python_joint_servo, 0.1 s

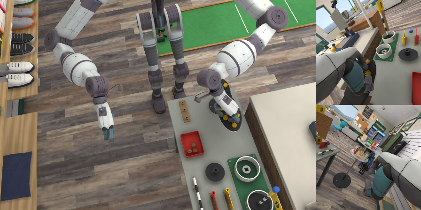R joints 15 53 -9 118 19 -56 39, 664 -415 991, 37 -7 -93, 93 -7 37, 13, tips 24 35 134, 26 82 136, 9 54 93. L joints 72 36 -78 104 28 -100 104, 700 140 934, 3 2 -100, -75 -66 -4, 13, tips 24 -35 133, 26 -82 135, 9 -54 92. Torso joints 548. Base. Camera 1260 -233 2255, -48 5 -88, 25 97 -8
right.servo_j([0.270, 0.923, -0.153, 2.060, 0.335, -0.974, 0.684])
right.gripper.move(0.013)
right.move_thumb(0.024, 0.035, 0.134)
right.move_index(0.026, 0.082, 0.136)
right.move_middle(0.009, 0.054, 0.093)
left.servo_j([1.256, 0.627, -1.360, 1.817, 0.480, -1.753, 1.808])
left.gripper.move(0.013)
left.move_thumb(0.024, -0.035, 0.133)
left.move_index(0.026, -0.082, 0.135)
left.move_middle(0.009, -0.054, 0.092)
torso.move(0.548)
base.move(0.000, 0.000, 0.000)

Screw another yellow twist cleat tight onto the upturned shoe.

right.move_index(0.025, 0.081, 0.136)
right.move_middle(0.009, 0.054, 0.092)
left.servo_j([1.256, 0.626, -1.360, 1.816, 0.481, -1.753, 1.807])
left.gripper.move(0.007)
left.move_thumb(0.024, -0.039, 0.133)
left.move_index(0.027, -0.077, 0.135)
